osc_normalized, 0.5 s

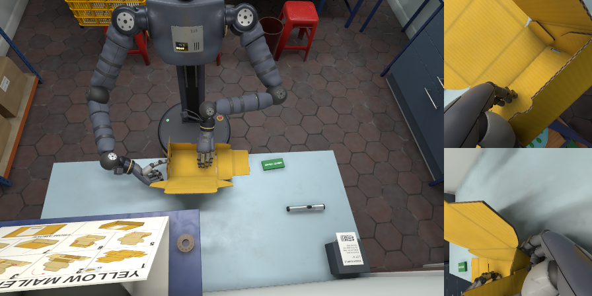R 574 -118 66, -29 95 -9, 71 15 -69, 50, tips 14 3 124, 15 92 126, 6 44 74, -10 40 66, -22 39 60. L 477 38 13, 7 4 -100, -97 22 -6, 96, tips 15 16 120, 21 -106 124, 4 -106 125, -13 -107 122, -28 -104 102. Base. Camera 984 15 1071, -45 9 -89, 9 99 6

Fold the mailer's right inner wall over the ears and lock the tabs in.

[-0.085, 0.049, 0.079, -0.094, 0.324, -0.234, 0.05, 0.001, -0.009, 0.002, -0.001, 0.009, -0.001, 0.000, 0.000, -0.028, 0.001, 0.006, -0.026, -0.003, 0.000, -0.020, 0.000, 0.000, 0.000, 0.000, 0.000, 0.000, -0.92, 0.000, 0.000, 0.000, 0.000, 0.000, 0.000, 0.000, 0.000, 0.000, 0.000, 0.000, 0.000, 0.000, 0.000, 0.000, 0.000, 0.000, 0.000]
